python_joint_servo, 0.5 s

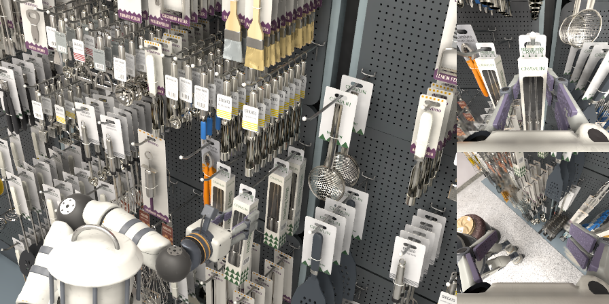R joints 151 76 100 108 130 91 4, 330 -243 1130, 37 58 -73, 75 -65 -14, 120. L joints 142 25 90 116 41 96 91, 507 69 1172, 99 8 -12, 8 -100 0, 42. Torso joints 402. Camera -358 -612 2050, 64 54 -54, 66 -75 3
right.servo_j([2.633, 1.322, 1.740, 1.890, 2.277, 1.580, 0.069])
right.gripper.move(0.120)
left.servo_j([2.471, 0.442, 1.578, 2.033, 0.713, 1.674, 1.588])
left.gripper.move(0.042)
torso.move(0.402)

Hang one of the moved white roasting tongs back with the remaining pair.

left.servo_j([2.420, 0.445, 1.507, 1.932, 0.566, 1.546, 1.574])
left.gripper.move(0.038)
